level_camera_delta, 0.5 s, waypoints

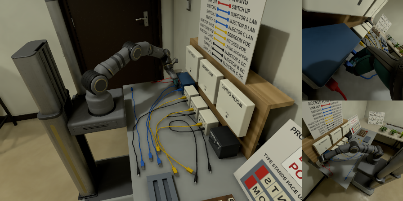R 119 663 1107, 13 99 3, 26 0 -97, 8, tips 13 29 104, 16 50 105, 6 49 105. Base. Camera 1455, -4 58 82, 100 7 0

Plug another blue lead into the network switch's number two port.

R502500502500500500492t507539475i500480491m498480488
